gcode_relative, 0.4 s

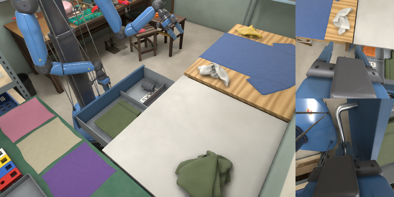R 252 -2 56, 22 -1 -98, 97 -3 22, 12. L 550 451 407, 71 7 -70, -3 -99 -12, 70. Base. Camera 1142 -616 1047, -44 53 -72, 79 61 -3

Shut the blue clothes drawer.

T1 G91 G1 X0.0 Y0.0 Z0.0 A0.0 B0.0 C0.0 S0.0
M100 (base) 5.5 0.1 0.1
